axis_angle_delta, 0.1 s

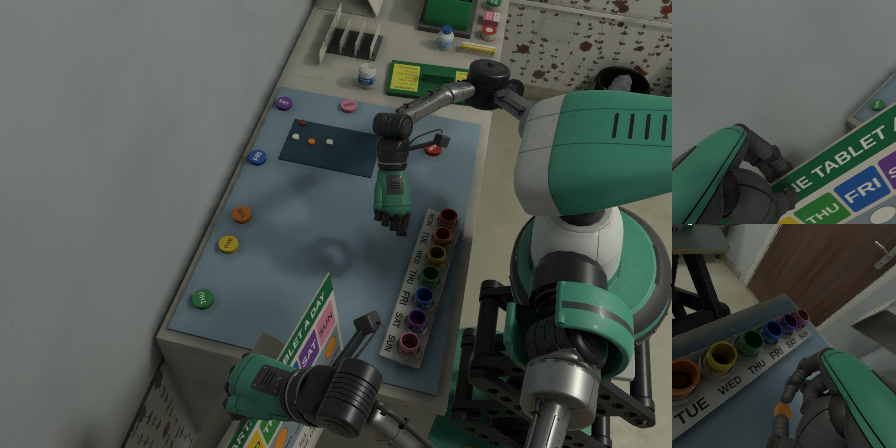R 388 -76 99, 0 0 -100, -30 95 0, 6, tips 18 32 107, 19 59 109, 6 45 63, -10 43 56, -22 42 51. L 495 461 365, 14 -2 -99, -97 20 -14, 0, tips 14 -39 124, 23 -53 125, 5 -53 124, -10 -43 56, -22 -42 51. Base. Camera 335 755 1172, 13 -59 -79, -97 -25 2

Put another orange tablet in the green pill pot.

right position: -4.2 3.6 0.3; rotation: 0.07 0.06 1.00 7.5; gripper: 0.0; thumb: 0.0 0.9 -0.5; index: 0.1 -1.0 -0.6; middle: 0.0 0.0 0.0; ring: 0.0 0.0 0.0; little: 0.0 0.0 0.0
left position: 0.0 0.0 0.1; rotation: 0.05 -1.00 0.05 0.1; thumb: 0.0 -1.1 -0.4; index: 0.0 0.6 -0.3; middle: 0.0 0.7 -0.4; ring: 0.0 0.0 0.0; little: 0.0 0.0 0.0
base: 0.0 0.0 0.0
